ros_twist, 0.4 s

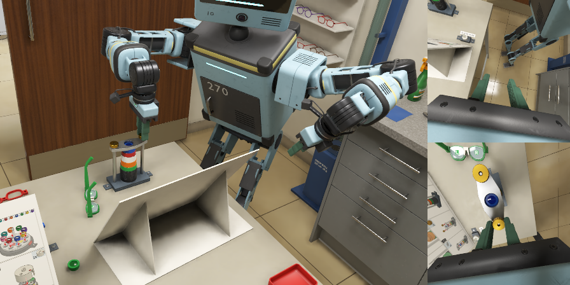R 539 -56 170, -1 0 -100, -43 -90 1, 24. L 371 388 234, -19 -50 -84, -93 36 0, 40. Base. Camera 1400 677 888, -74 -41 -54, -55 83 12

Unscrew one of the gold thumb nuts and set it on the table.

right_twist: {linear: {x: 0.001, y: -0.001, z: 0.003}, angular: {x: 0.03, y: 0.01, z: 2.14}}
right_gripper: {position: 0.012}
left_twist: {linear: {x: 0.000, y: 0.000, z: 0.000}, angular: {x: 0.00, y: 0.00, z: 0.00}}
left_gripper: {position: 0.040}
cmd_vel: {linear: {x: 0.000, y: 0.000}, angular: {z: 0.000}}
